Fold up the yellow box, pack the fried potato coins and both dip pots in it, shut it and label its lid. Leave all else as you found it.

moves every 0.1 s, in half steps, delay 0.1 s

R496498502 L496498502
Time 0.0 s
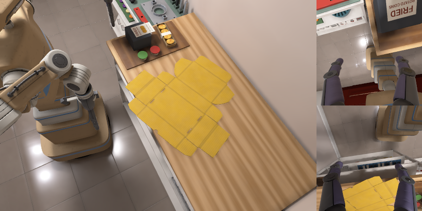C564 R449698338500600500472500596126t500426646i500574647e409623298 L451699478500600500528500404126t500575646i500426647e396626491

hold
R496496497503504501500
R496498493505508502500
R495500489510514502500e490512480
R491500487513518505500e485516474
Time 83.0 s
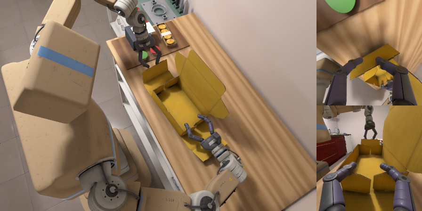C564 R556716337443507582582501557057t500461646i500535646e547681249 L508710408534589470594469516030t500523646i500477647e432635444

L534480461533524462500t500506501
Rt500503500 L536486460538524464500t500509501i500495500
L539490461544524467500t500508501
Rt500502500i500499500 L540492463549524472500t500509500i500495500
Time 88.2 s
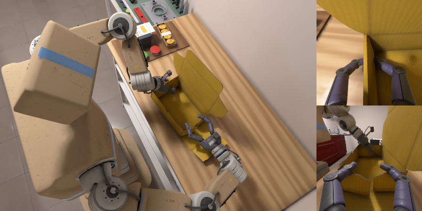C564 R556716337443507582582501557056t500462646i500535646e547682249 L533728390558570541557500418013t500517644i500487643e479639394

hold
hold
hold
hold
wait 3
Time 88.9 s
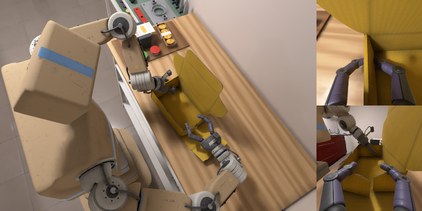C564 R556716337443507582582501557056t500462646i500535646e547682249 L533728390558570541557500418012t500516644i500487643e479639394

hold
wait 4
L497496504492500493500
L495496504483500488500i500532482
L496496506480500486500
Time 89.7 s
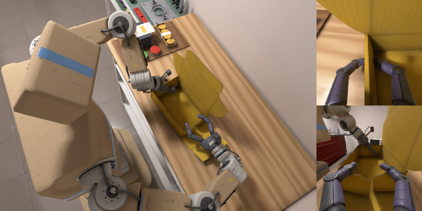C564 R556716337443507582582501557056t500462646i500535646e547682249 L533728390560570538557496418012t500516644i500488643e479639395

L495496504480500486500
L497496504488500488500
Li500530484
hold
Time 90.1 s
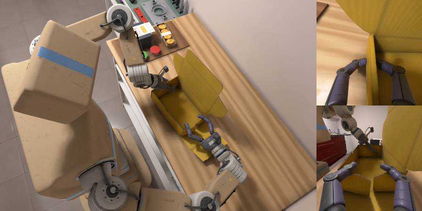C564 R556716337443507582582501557056t500462646i500535646e547682249 L533728390565569531556483419011t500516644i500489643e476639403

hold
hold
Ri500499500 L499496503491500495500
L499496503485500492500
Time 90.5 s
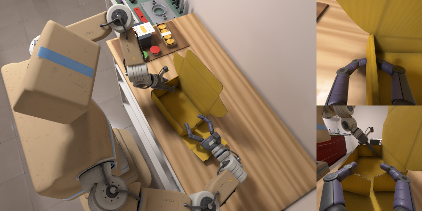C564 R556716337443507582582501557056t500462646i500535646e547682249 L533728390566569531556483419011t500516644i500489643e476639403

L497496504482500486500
L496496502483500488500t500472484i500529484
Ri500501500 L498496501487498491500
L498496501
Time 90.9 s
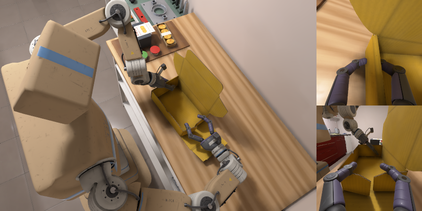C564 R556716337443507582582501557056t500462646i500534646e547682249 L533728391570567524554471421011t500516645i500489643e474640409

hold
hold
L499498498509500505500
L501498497520500513500
L501498497524500517500
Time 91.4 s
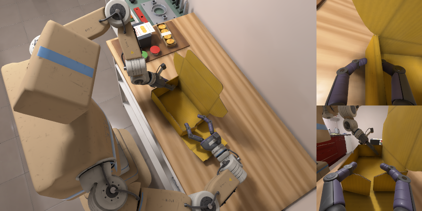C564 R556716337443507582582501557056t500462646i500535646e547682249 L533728391569567525555473421011t500516645i500489643e474640409

L499498498524500517500
Ri500499500 L499500498523500515500
Rt500502500 L499498498520500513500t500479489i500523490
L497498499512500507500t500486493i500515495
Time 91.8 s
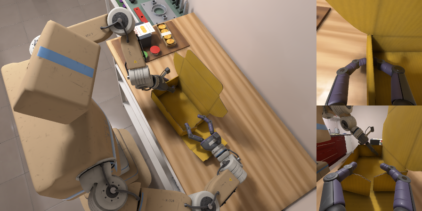C564 R556716337443507582582501557056t500462646i500535646e547682249 L533728390562570536557491418008t500513643i500489643e478639398

Lt500484492i500519492
Rt500501500 Lt500481490i500524488
Ri500501500 Lt500478488i500528485
Lt500476486i500531482
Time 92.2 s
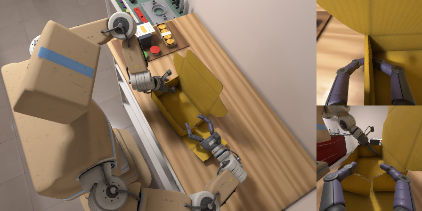C564 R556716337443507582582501557056t500462646i500534646e547682249 L533728390559570541557500418009t500513643i500488644e479640394

hold
Lt500474485i500533481
hold
Lt500478489i500526487
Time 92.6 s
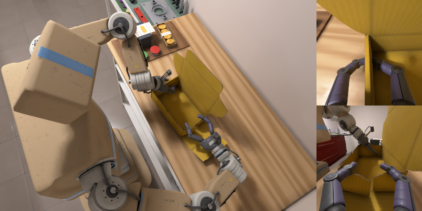C564 R556716337443507582582501557056t500462646i500535646e547682249 L533728390559570541557500418007t500512643i500489644e479640395

L499496498504500494500t500484493i500518493
L499498498506500490500t500490496i500509497
L499504498506502490500t500493498i500506499
Rt500502500i500499500 L499510498506502490500t500496498i500504499
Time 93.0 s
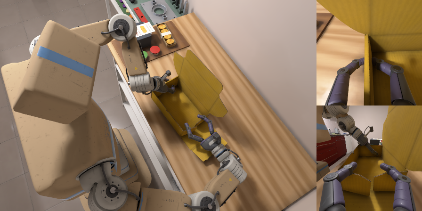C564 R556716337443507582582501557057t500462646i500535646e547682249 L533728390561567543558500418008t500512644i500488645e479641393

L498512496506500490500t500499499i500502499
L500518496t500499499
L501522497
L500526500
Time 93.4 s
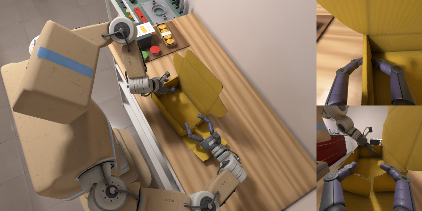C564 R556716337443507582582501557056t500462646i500535646e547682250 L534728389562565543557500418012t500512644i500484646e480642391

Rt500501500 L499528503t500503502i500503500
Ri500500501 L497528504
Li500505499
hold
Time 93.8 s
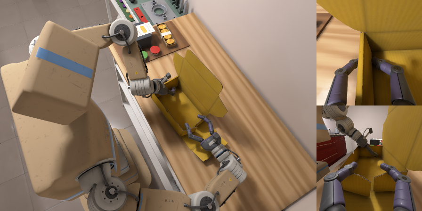C564 R556716336443507582582501557056t500462646i500535646e547682250 L534729389561567544558501418018t500514645i500480647e480643391

hold
Ri500500499
hold
L500508509499502498500t500501500i500505499
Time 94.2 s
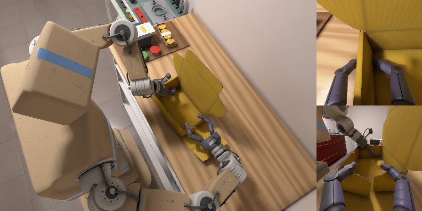C564 R556716337443507582582501557057t500462646i500536647e547682250 L534730388560567544558501419019t500515646i500480647e480643390

L500498509493502512500t500502500i500504499
Ri500499500 L503494510492502520500t500503500i500502499
L504494507489504523500
Rt500502500i500499500 L501496502492502515500t500502500
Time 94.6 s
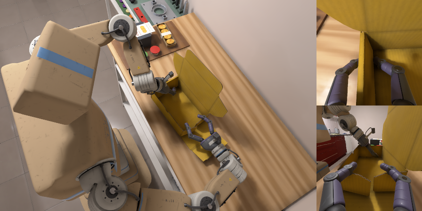C564 R556716337443507582582501557056t500462646i500535646e547682250 L534730390552575541558504419019t500517646i500482647e479641394

L498498501496502506500
L497498499
Ri500501500 Li500504500
Rt500501500
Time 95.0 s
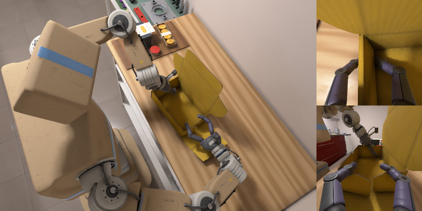C564 R556716337443507582582501557056t500462646i500534646e547682249 L534730390547580538557505418022t500520646i500482646e478640396

Li500501500
Lt500489496i500514494
Lt500478491i500529485
Lt500471484i500541474
Rt500502500 Lt500479488
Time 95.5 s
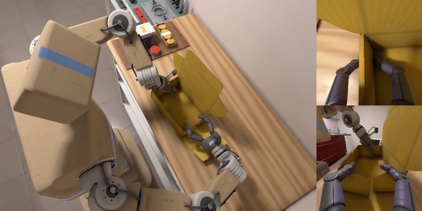C564 R556716337443507582582501557056t500462646i500535646e547682249 L534730390547580538557506418009t500512643i500486645e478639396

Lt500482490i500538475
L499498494497500499500t500482491
L498498496490500494500
Rt500501500 L498498496480502487500
